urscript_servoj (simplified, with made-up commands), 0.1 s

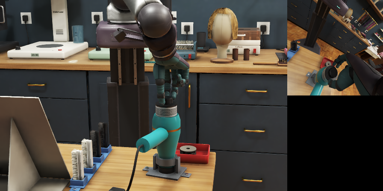R joints 8 72 32 51 -9 92 -141, 580 94 211, 0 0 -100, -90 43 0, 46, tips 15 16 124, 24 77 125, 6 77 125, -10 40 66, -21 39 60. Torso joints 849. Base. Camera 1663 -14 497, -97 4 -25, 5 100 -2
servoj([0.1391, 1.2551, 0.5518, 0.8969, -0.1496, 1.6055, -2.4614])
rq_move(132)
set_thumb([0.015, 0.016, 0.124])
set_index([0.024, 0.077, 0.125])
set_middle([0.006, 0.077, 0.125])
set_ring([-0.010, 0.040, 0.066])
set_little([-0.021, 0.039, 0.060])
set_torso([0.849])
set_base([0.000, 0.000, 0.0000])

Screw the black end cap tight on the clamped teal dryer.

servoj([0.1313, 1.2597, 0.5502, 0.8847, -0.1568, 1.6186, -2.4702])
rq_move(131)
set_middle([0.007, 0.078, 0.126])
set_base([0.000, 0.000, 0.0001])
